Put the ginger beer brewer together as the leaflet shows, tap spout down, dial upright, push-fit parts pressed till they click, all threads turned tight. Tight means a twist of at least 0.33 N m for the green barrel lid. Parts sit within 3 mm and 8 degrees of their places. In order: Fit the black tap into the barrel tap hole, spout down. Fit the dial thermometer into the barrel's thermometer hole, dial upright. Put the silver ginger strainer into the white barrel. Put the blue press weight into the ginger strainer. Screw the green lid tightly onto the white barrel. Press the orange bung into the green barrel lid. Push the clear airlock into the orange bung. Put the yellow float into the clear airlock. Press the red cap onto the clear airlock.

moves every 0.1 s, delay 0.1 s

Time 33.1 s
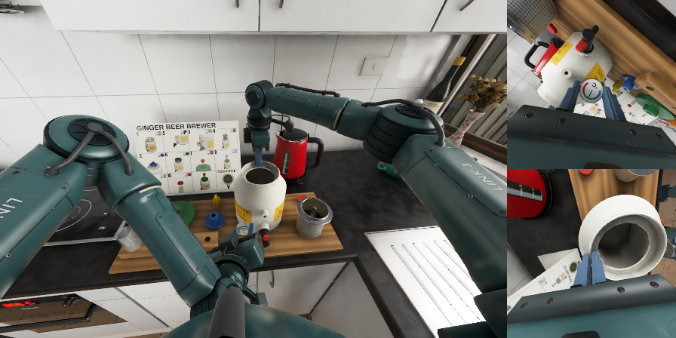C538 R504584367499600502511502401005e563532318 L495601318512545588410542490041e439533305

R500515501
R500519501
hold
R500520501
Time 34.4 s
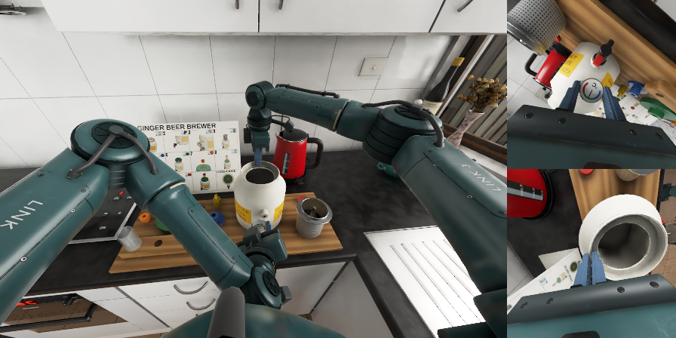C537 R504584367498600503511503401005e563533319 L506601320507550586409538485041e448534306

L506501504
L502501507
L500501511
L498501513
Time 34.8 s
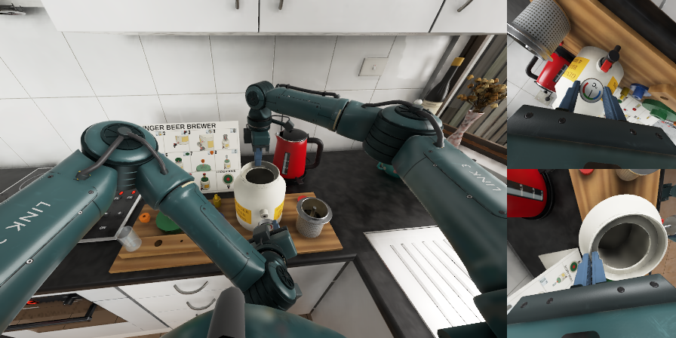C537 R504584368498600503511503401005e563533319 L510601321506551586408536484041e451535306

L498501512
L499501509
L499501507
hold
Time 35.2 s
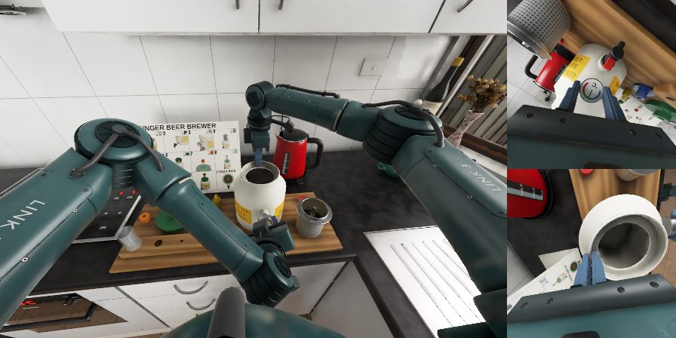C537 R504584368498600503511503401005e563533319 L510601325506552586408536484041e449534306

hold
L498501511
L498501515
L498501518
L497501520
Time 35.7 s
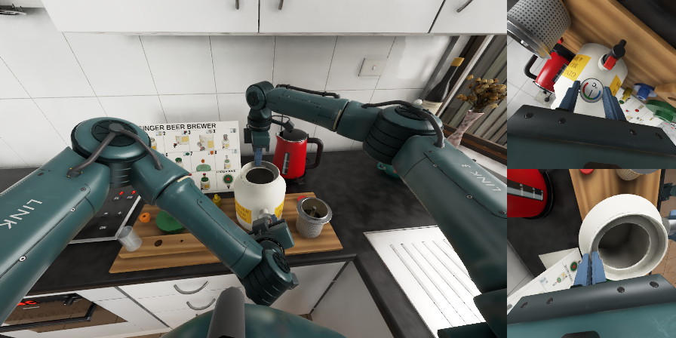C537 R504584368498600504511504401005e563533319 L510601326506552585408536485041e448534306

L496501523
L496501524
L496501521
hold
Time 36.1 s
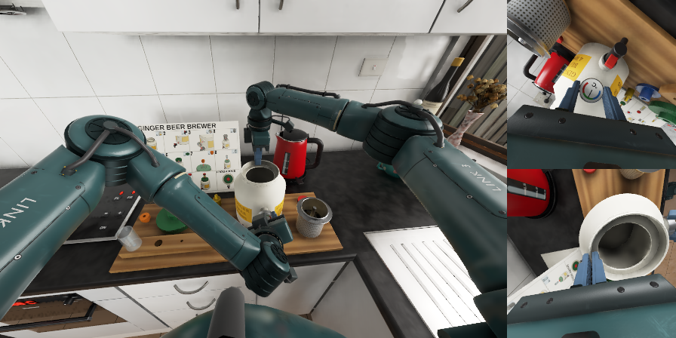C537 R504584369497600506511506401005e563533319 L510601329507553585408536485042e447533306

L496501518
hold
R500518495 L496501517
R500511497498500499500 L498501510501499500500
R500504500500500500513 L500501503500500500516
R500502501 L500501501
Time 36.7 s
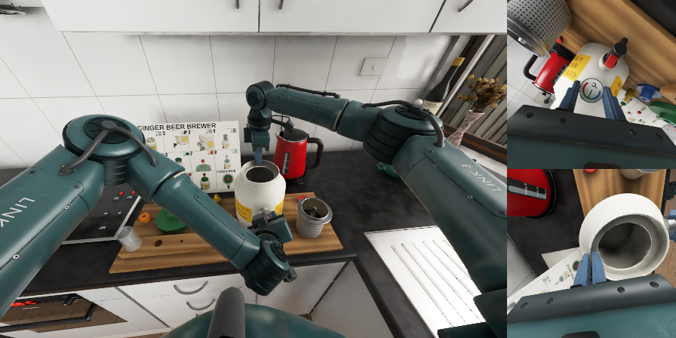C537 R504584369497600505511506401005e563533318 L510601328507553584408536485042e447532306

hold
hold
R500497499 L500498497
R500487500 L497491491
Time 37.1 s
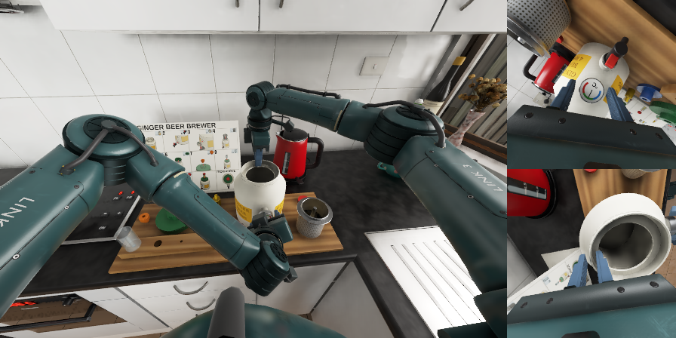C537 R504584368497600506511506401018e564533318 L510601328507553584408536485058e447532305

R501475499500501500500 L492484483498500500500
R507469494500507500500e506482497 L482481482492502502500
R515472489500515500512e517482495 L473483485484503504500
R527486482499527500500e532490493 L468485490479504505500
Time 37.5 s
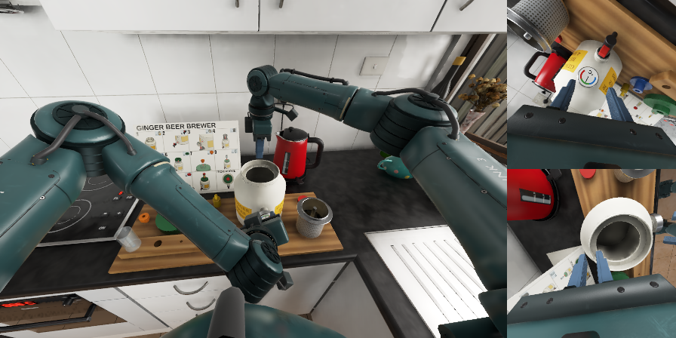C538 R506574367498600506504506400018e564528317 L504595322508560580407533484058e442528305

R536503475498536501500e542499492 L466489493477505505500
R541512472498540501500e548504488 L466490494476506505500
R541513471498541501500e547505485 L465489494475506505500
R540513471498541501500e544505482 L465489494475505505500e456493478
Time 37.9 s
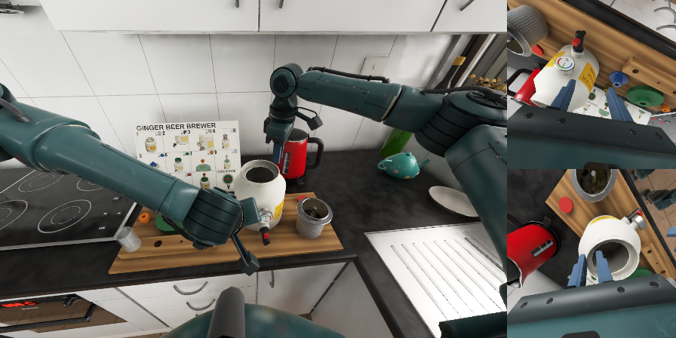C538 R521575356500600505454504412021e581526313 L490589318508584554404520482058e419518298

R540513471497541501500e542506480 L465490496476505506500
R541514471497542501500e541507477 L465493500476506506500
R540515472498541501500e540507474 L466497505476506505490
R534521476498535500500e532508477 L470505515479505504500
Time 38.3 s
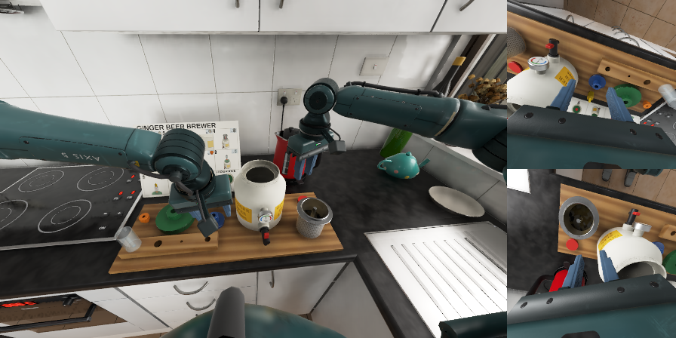C538 R538580344500600502411501454030e600528305 L475585318504598521401507485057e403516289

R527528481498528500500 L476514526483504504500
R517531488498518500500 L485522536490503503500
R508528495499508500500 L493528541496501502500
R502519498500503500500 L498532543499500501500
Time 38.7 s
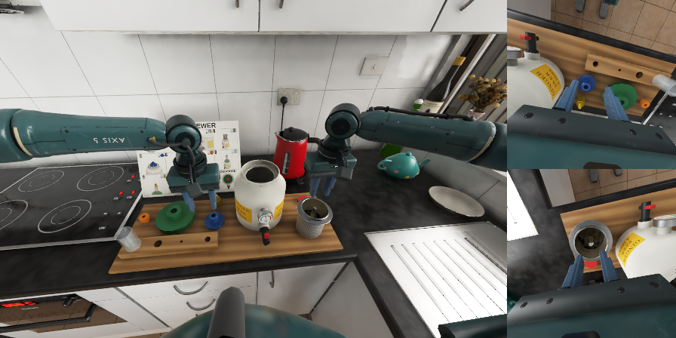C538 R548591337501600500401500488030e611533296 L466592330500600500401500489048e402522291

R500511499 L499533540
R500505500 L500531528
L500528514
L501520506
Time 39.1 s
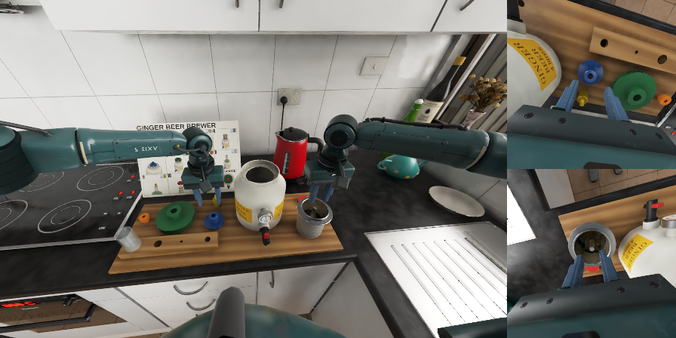C538 R548595337500600500401500490030e611535296 L466605344500600498401500489048e409531297

L501511502
L501505501
L500502500
hold
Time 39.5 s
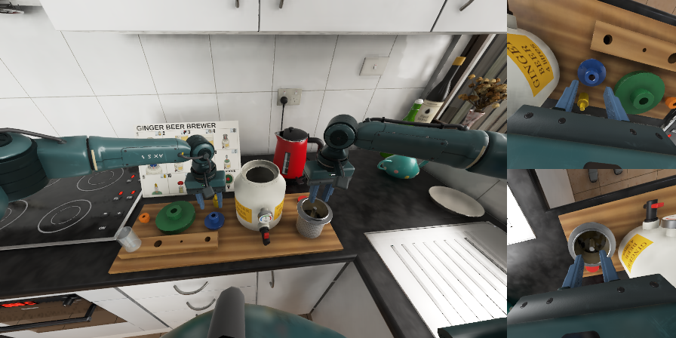C538 R548595337500600500401500489030e611535296 L466609345500600499401500489048e411535298

hold
R500512500
R500524500500500501500
R500531500
R500532500
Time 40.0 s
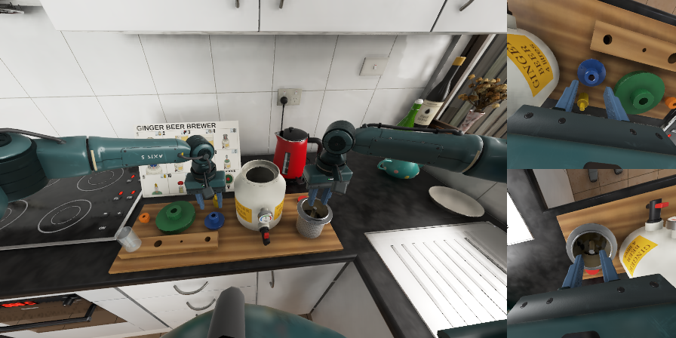C538 R548600337500600500401500489030e611537296 L466609345500600500401500489048e411535298

R499525499
R499515500
R500506500500500500500
hold
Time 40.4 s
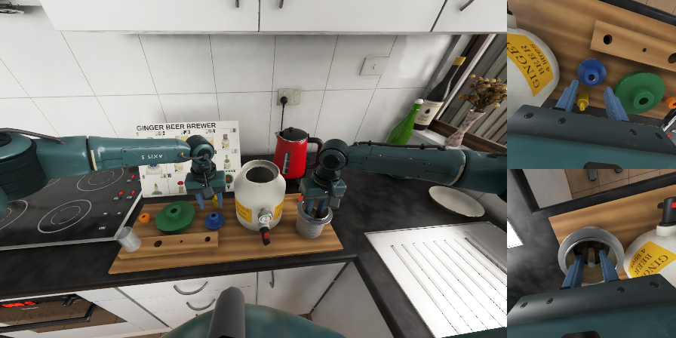C538 R548611336500600500401500489030e611542297 L466609345500600500401500489048e411535298

R500500500
R500500500500500500476
hold
hold
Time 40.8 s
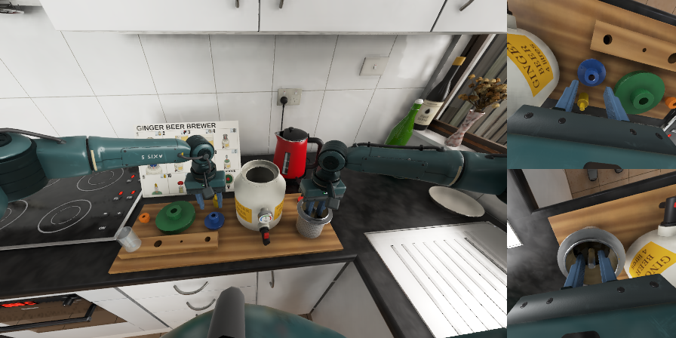C538 R548611336500600500401500489021e611542297 L466609345500600500401500489048e411535298

hold
hold
hold
R500493500e500494501
R500480500e501489499 Le500500500
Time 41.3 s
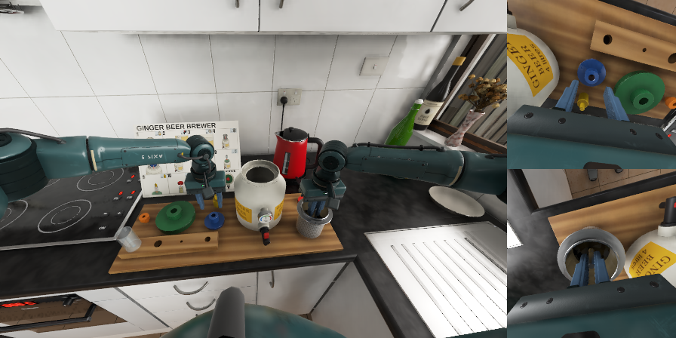C538 R548611336500600500401500489012e611542297 L466609345500600500401500489048e411535298

R500464500e501484498
R500452500 Le501498500
R500446500
R500444499
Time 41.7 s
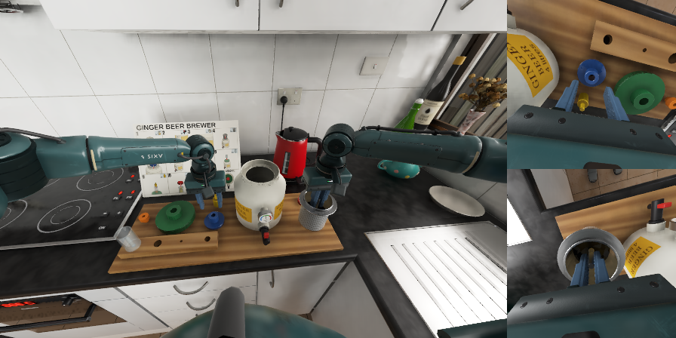C538 R548598336500600500401500489012e611535296 L466609345500600499401500489048e411534298

R499445500
R497446501
R492447503
R484452506
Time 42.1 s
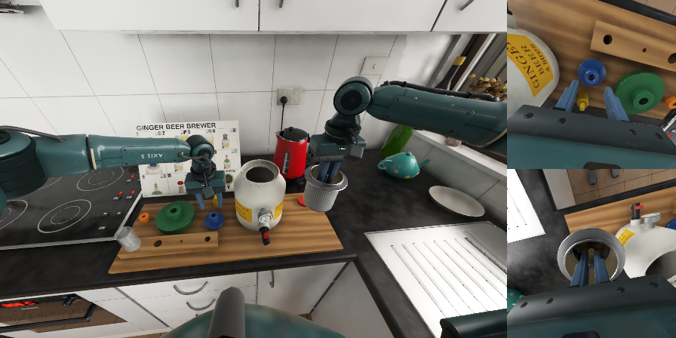C538 R548574337500600500401500490012e610528296 L466609345500600500401500489048e411534298

R474458510e473477516
R464467514e465477519
R457476517e459481521
R452485519e455487521
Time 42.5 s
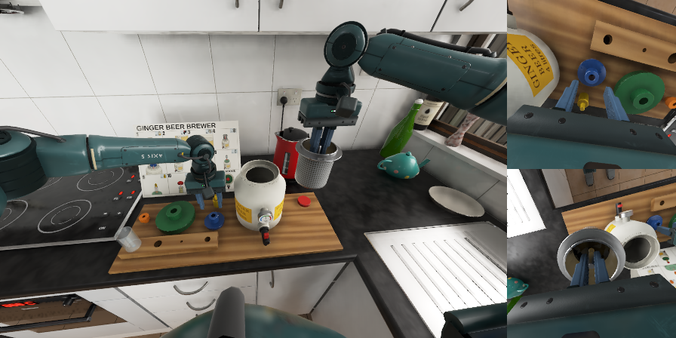C538 R537556341500600500401500490012e599519302 L466609345500600500401500489048e411534298

R451490519e452490519
R451492520e450492516
R456498517e455496512
R465508513e466502509
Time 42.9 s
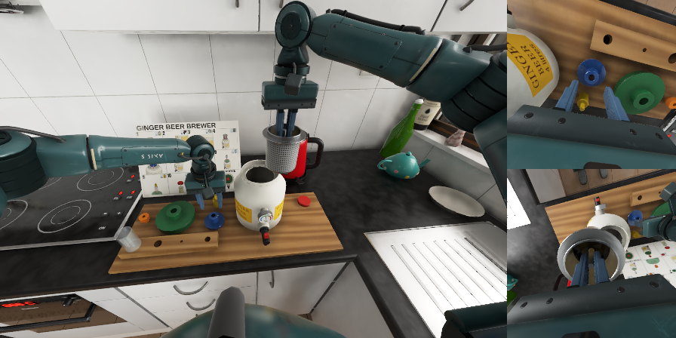C538 R519551348500600499401500490012e579514310 L466610345500600500401499489048e411534298

R478514509e480506506
R489513506e490505504
R497508503
R499504501
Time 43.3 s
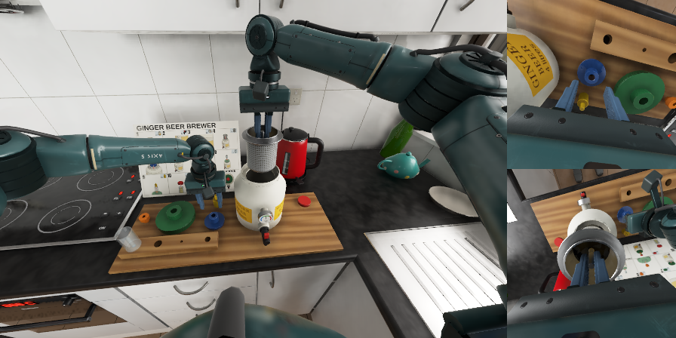C538 R506556353500600500401500490012e568515313 L466610345500600500401500489048e411534298

hold
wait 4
R500499499
hold
hold
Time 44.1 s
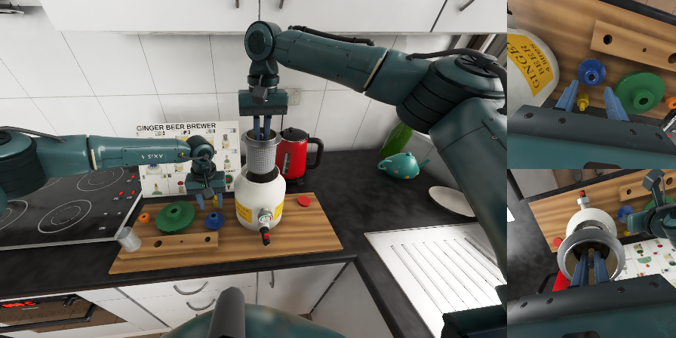C538 R506557353500600500401500490012e568516313 L466610345500600500401500489048e411534298

hold
R500508500
R500517501
R500517501
R500513501500500499500
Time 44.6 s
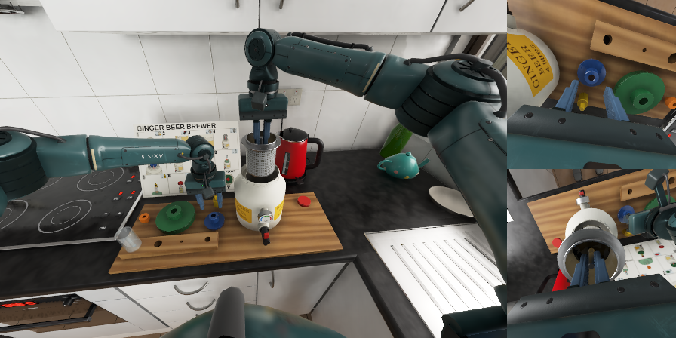C538 R506560353500600500401500490012e569518314 L466610345500600500401500489048e411534298

R500513500
R500515500
R501519500
R501522500
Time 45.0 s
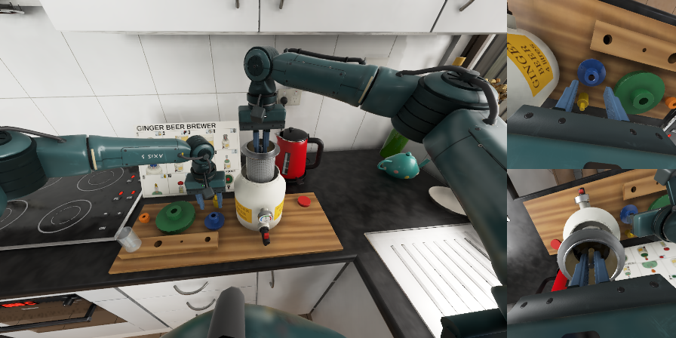C538 R506567354501600500401501490012e569521315 L466610345500600500401500489048e411534298

R500523500
R499523500e502508501
R500520500
R500515500
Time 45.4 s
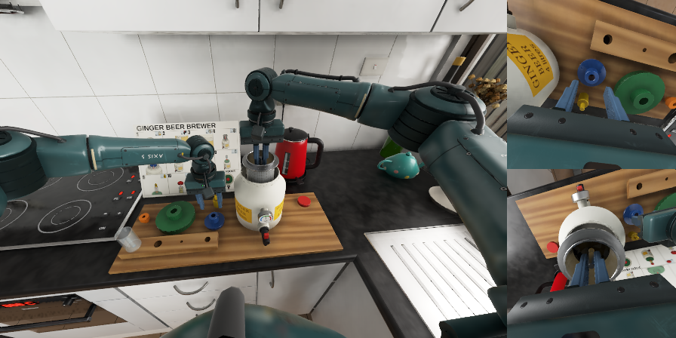C538 R506577354500600500401500490012e570525316 L466610345500600500401500489048e411534298

R500509500
R500506500
hold
hold
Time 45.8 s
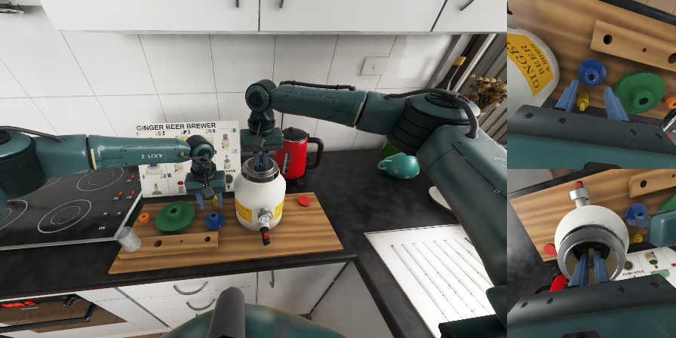C538 R506582354500600500401500490012e571527316 L466609345500600500401500489048e411534298

hold
R500503499
R499507499
R500511500
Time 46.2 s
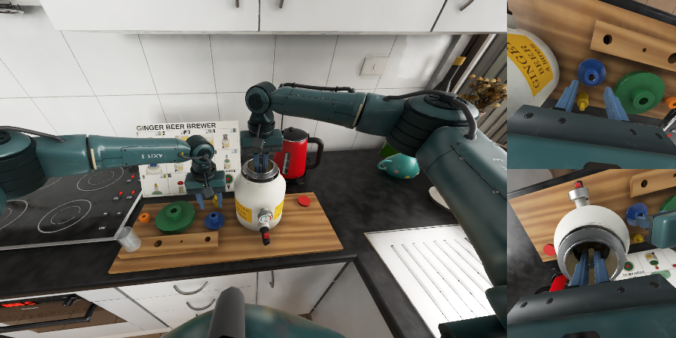C538 R506583353501600500401501489012e571528316 L466609345500600500401500489048e411534298

R500512501
R500512500
R500511499
R500507500
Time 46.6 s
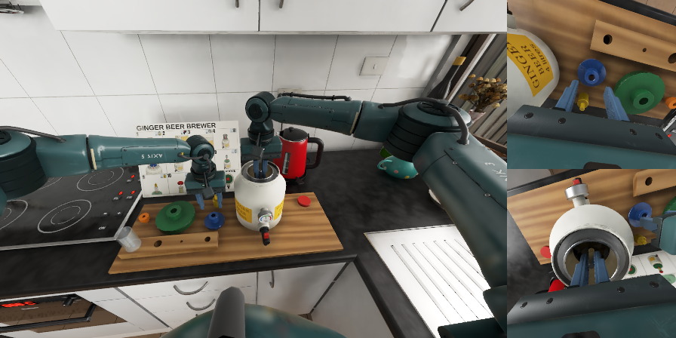C538 R506589353501600500401501489012e571530316 L466609345500600500401500489048e411534298

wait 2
R500501500500500500500
hold
L500502500
L500512499
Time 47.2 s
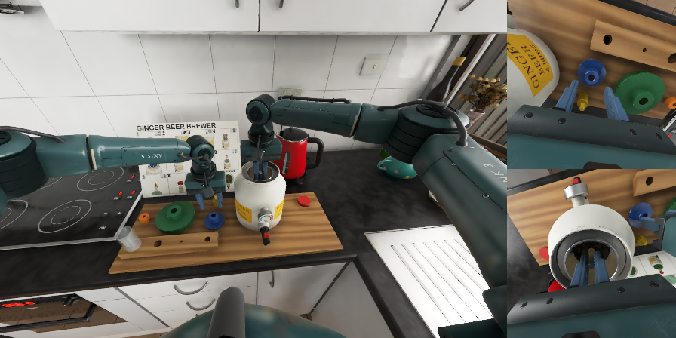C538 R505589354500600500401500489012e571531317 L466609345500600500401500489048e411534298

L499523497
L499532497
L499534498
L500527499
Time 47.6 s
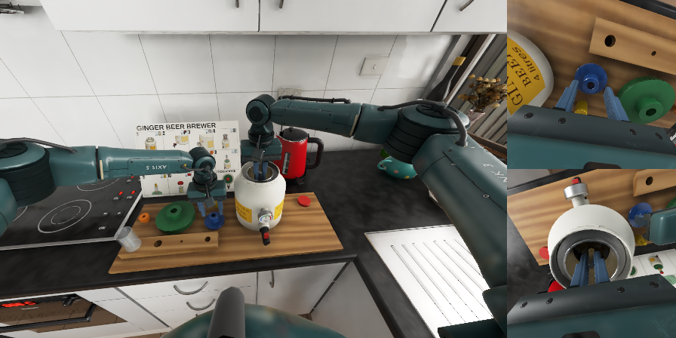C538 R505589354500600500401500489012e571531317 L465620344500600499401499489048e411538299

L500515500501500499500
L500506500
hold
L500500500
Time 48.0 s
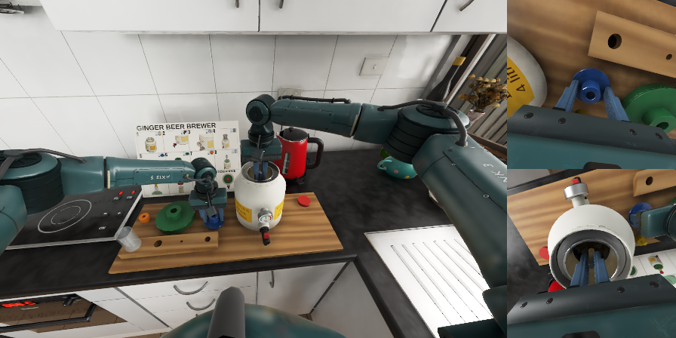C538 R505589354500600500401500489012e571531317 L465626344500600500401500489048e412543299

R500502500500500500510 L500500500500500500476
hold
hold
hold
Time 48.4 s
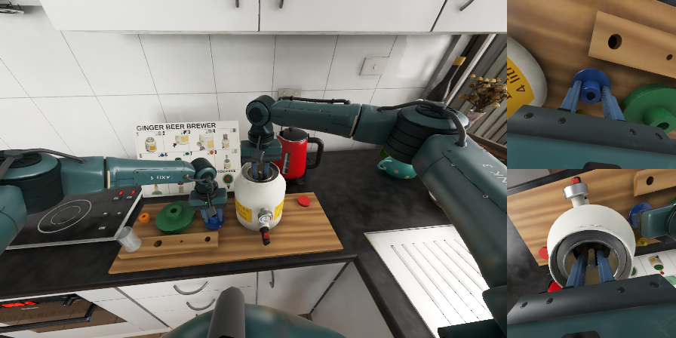C538 R505590353500600500401500489022e571531317 L466626344500600500401500489033e412543299

hold
hold
R500497500 L500497501500500500492
R500487500 L500486501
R501474500 L500473501
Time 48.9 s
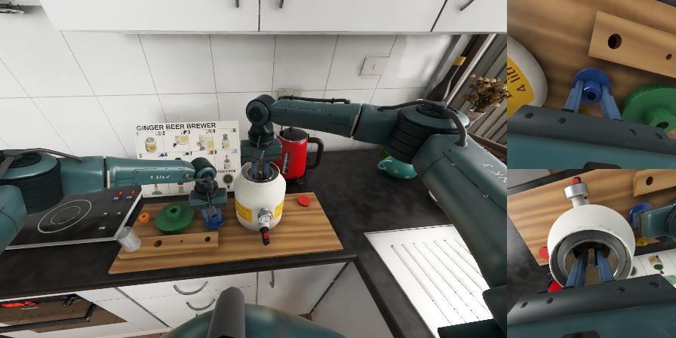C538 R506589353500600500401500489022e571531317 L465625344500600500401500489031e412543299

R506463501e503480496 L500460500
R515462503500500500540 L500450500
R530478508500500500540 L500446500
R542499512500500500540 L500448500e498472495
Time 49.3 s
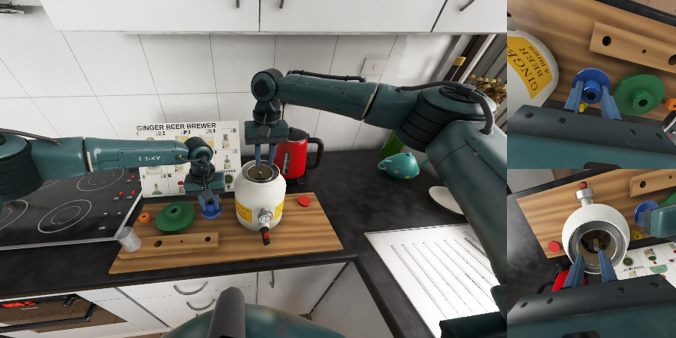C538 R510575355500600500401500489031e573525315 L465607344501600501401501489031e410535298

R549510514500500500533 L502449501
R549511514 L503448502
R548511513e528506490 L509450503
R548513513e526505489 L517452505
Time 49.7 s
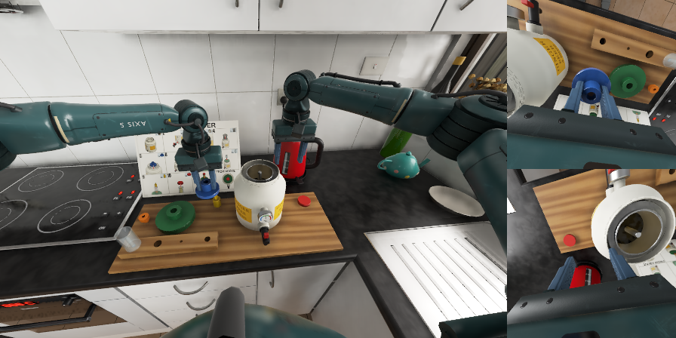C538 R530578360500600500401500489067e586527312 L466585344501600500401501489031e409523295

R546519513e523508490 L529461508
R542526512 L539470511
R534534510 L545480513
R527542508 L548487513
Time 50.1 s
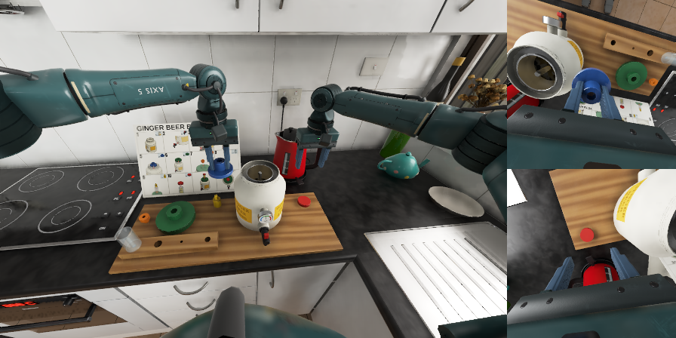C538 R549588366500600500401500489069e596531307 L480569348500600500401500489031e420516298

R517548505 L550492514
R509549503 L549494513
R504542501e499514502 L540503509
R501531500 L528512506
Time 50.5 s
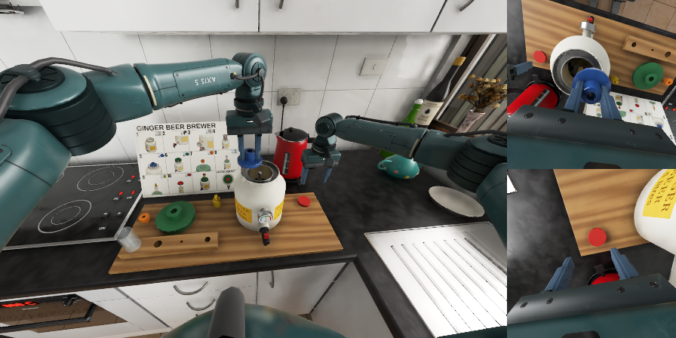C538 R556608367500600500401500489069e598540306 L500566353500600500401500489031e443517302

R499519501 L515514504
R499511500 L506510503
R499504500 L501506502
R500501500 L500502501
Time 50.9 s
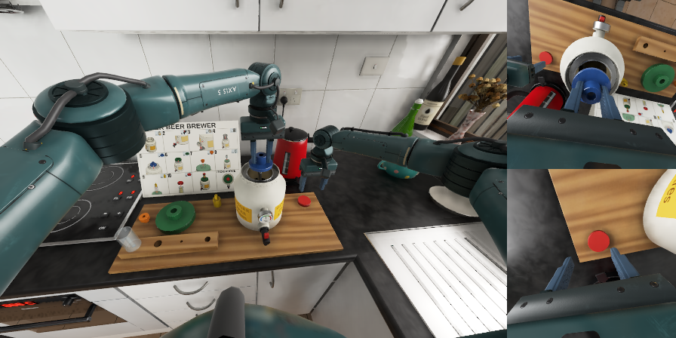C538 R556615367500600500401500489069e598543307 L506571355500600500401500489031e452521303

hold
L500500500
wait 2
L499503499500500501500
L499506498
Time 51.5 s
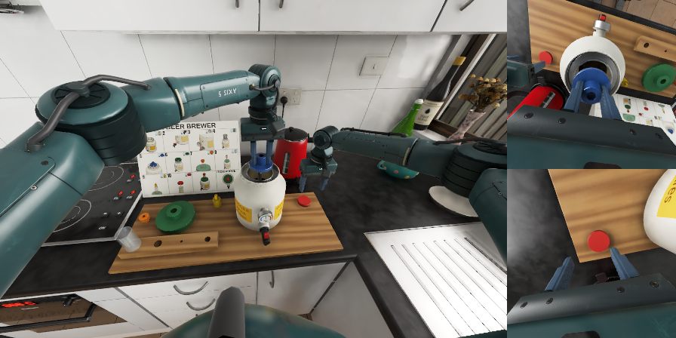C538 R556615368500600500401500489069e598543307 L506572355500600500401500489031e452521303

L499507498
L499508498
L499510498
L499513499
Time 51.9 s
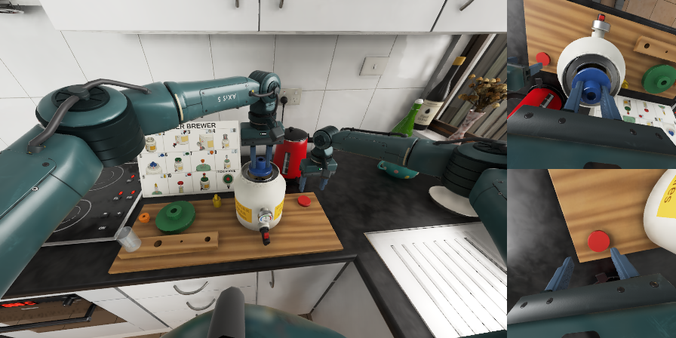C538 R556615368500600500401500489069e598543307 L506575354500600500401500489031e451522303

L500518500
L500522500
L500524499
L500524499e500507502
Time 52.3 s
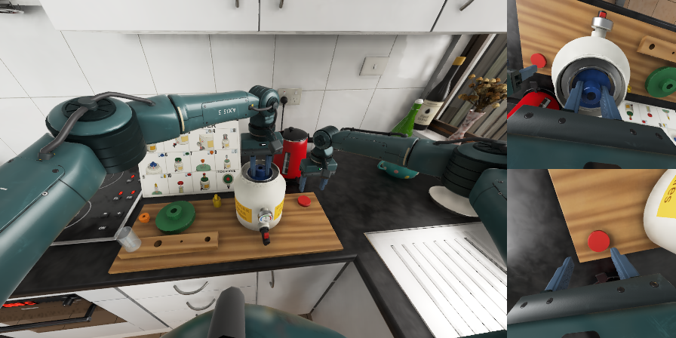C538 R556615368500600500401500489069e598543307 L506583354500600500401500489031e450526304

L500519500e501505501
L501514500
L500507500
L500502500
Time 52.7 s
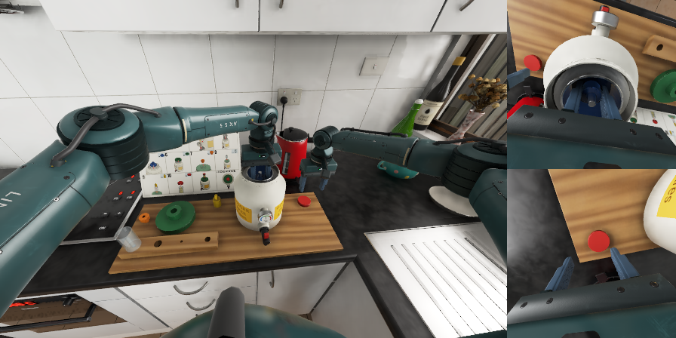C538 R556615368500600500401500489069e598543307 L506591354500600500401500489031e450529305

hold
hold
L500500500500500500500
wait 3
L500500500500500500510
hold
hold
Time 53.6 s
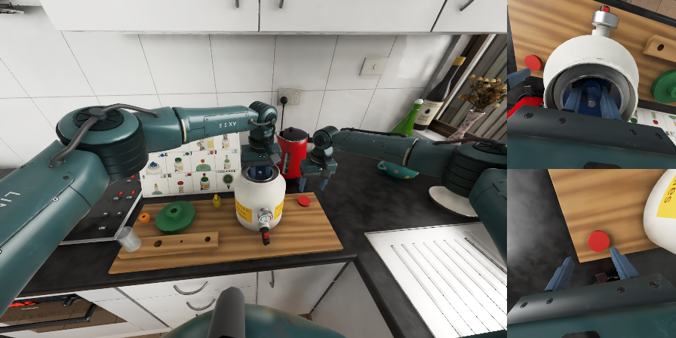C538 R556615368500600500401500489069e598543307 L506591354500600500401500489031e449529305

hold
L500495500
L500483500500500501500
L499469500500499501500
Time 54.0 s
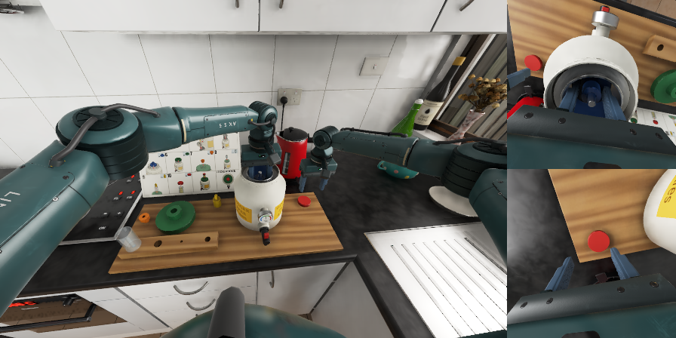C538 R556615368500600500401500489069e598543307 L506590354500600500401500489041e449529305

L499458500500497500500
L494458500500490500527
L486473499500475500500
L478491498500462500500
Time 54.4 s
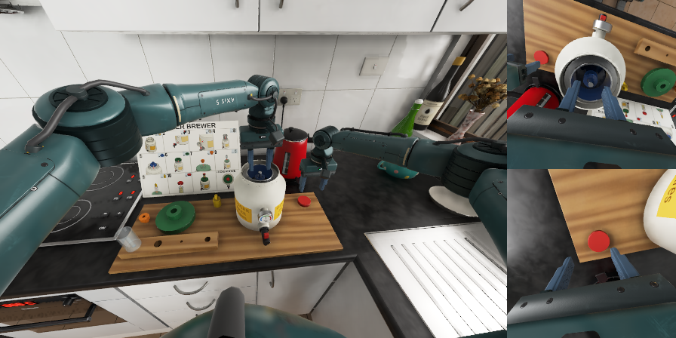C538 R556615368500600500401500489069e598543307 L505575354500600500402500482044e449521303

L473502498500452500500
L472506497500448500500e474491497
L471507497499446500500e475491496
L471507497499446500500
